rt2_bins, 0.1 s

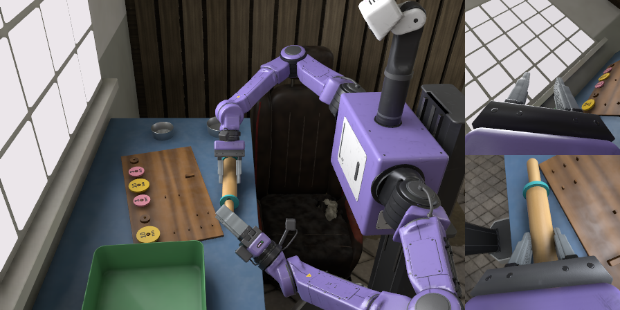R 445 -158 842, 4 61 -79, 100 -7 -1, 44. L 485 187 1012, 71 -54 45, 0 -64 -77, 50. Base. Camera 525 987 1734, -6 -82 -57, -100 7 0

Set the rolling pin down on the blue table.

0 128 128 127 128 128 128 162 128 128 128 128 128 128 119 128 128 128
